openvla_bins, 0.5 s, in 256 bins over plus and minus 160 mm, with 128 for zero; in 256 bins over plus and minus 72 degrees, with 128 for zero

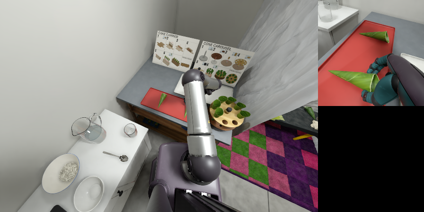R 249 -15 867, -19 83 53, -91 -36 22, 40, tips 15 19 124, 23 73 125, 7 76 125, -10 40 63, -21 39 57. Base. Head 8 58. Camera 760, 0 -53 -85

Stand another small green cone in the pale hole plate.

131 117 94 133 133 129 60 129 129 128 128 127 128 127 127 128 128 128 125 127 129 125 128 128 128 128 128
